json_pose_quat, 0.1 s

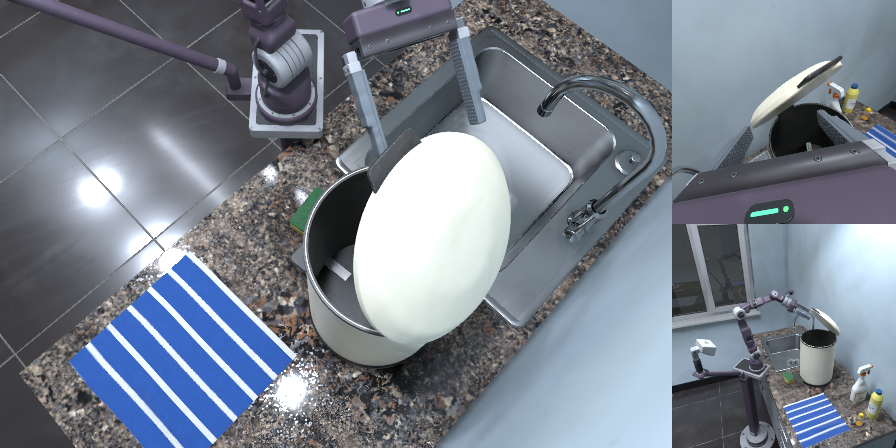R 434 200 496, 80 32 -51, 37 -93 0, 110. Camera 761 83 1038, -36 2 -93, 0 100 2
{"arm": {"position": [0.434, 0.200, 0.496], "rotation": [0.094, -0.855, -0.163, -0.484], "gripper": 0.110}}

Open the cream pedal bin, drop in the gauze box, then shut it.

{"arm": {"position": [0.406, 0.162, 0.468], "rotation": [0.113, -0.869, -0.230, -0.423]}}
